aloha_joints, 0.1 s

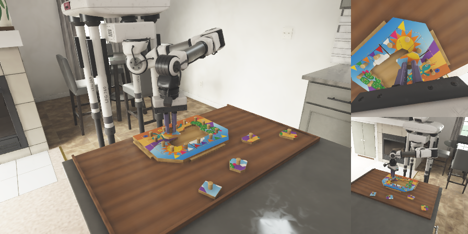R joints -49 105 90 122 77 82 -49, 639 -89 995, -1 0 -100, -38 -93 1, 12. Torso joints 688. Base. Camera 1248 -471 1358, -76 51 -40, 57 82 -4
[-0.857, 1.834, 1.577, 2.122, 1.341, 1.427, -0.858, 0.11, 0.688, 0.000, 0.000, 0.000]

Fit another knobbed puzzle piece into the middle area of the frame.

[-0.892, 1.818, 1.621, 2.102, 1.387, 1.407, -0.838, 0.07, 0.688, 0.000, 0.000, 0.000]
